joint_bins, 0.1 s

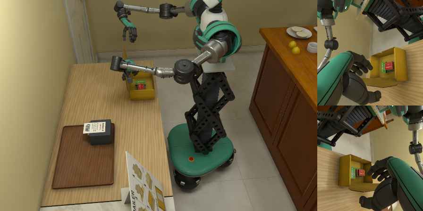R joints 61 38 -42 66 107 -109 -124, 500 -207 1122, 21 41 -89, -82 57 7, 51, tips 15 13 124, 21 79 125, 4 80 126, -13 80 122, -27 83 110. L joints 77 44 -70 63 125 -100 -131, 505 203 1123, 20 -42 -89, 83 55 -8, 53, tips 15 -13 125, 21 -80 126, 4 -81 126, -13 -81 121, -27 -83 109. Torso joints 398. Base. Camera 474 1592 2126, -7 -75 -66, -100 9 0

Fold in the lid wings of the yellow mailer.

126 123 126 126 125 132 127 136 128 128 128 128 128 128 128 128 128 128 128 128 128 128 128 125 124 127 124 126 131 125 139 128 128 128 128 128 128 128 128 128 128 128 128 128 128 128 128 128 128 128
